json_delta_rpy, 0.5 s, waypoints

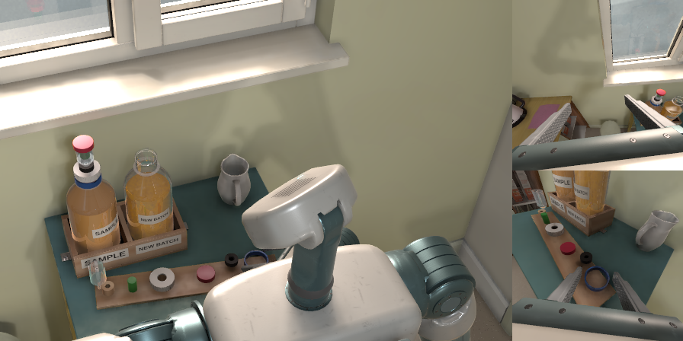R 541 -132 27, 58 48 -66, 63 -78 0, 74. L 478 518 625, 79 15 -59, 15 -99 -5, 128. Base. Camera -583 375 1598, 64 -28 -72, -36 -93 5

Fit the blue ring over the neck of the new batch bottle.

{"right": {"position": {"x": -0.1, "y": 0.4, "z": -0.3}, "rotation": {"roll": -0.4, "pitch": 0.0, "yaw": 0.4}, "grip": 0.42}, "left": {"position": {"x": -0.2, "y": 0.3, "z": 0.2}, "rotation": {"roll": 0.1, "pitch": 0.0, "yaw": 0.0}}, "base": {"forward": 0.0, "left": 0.1, "turn_left": 0.0}}
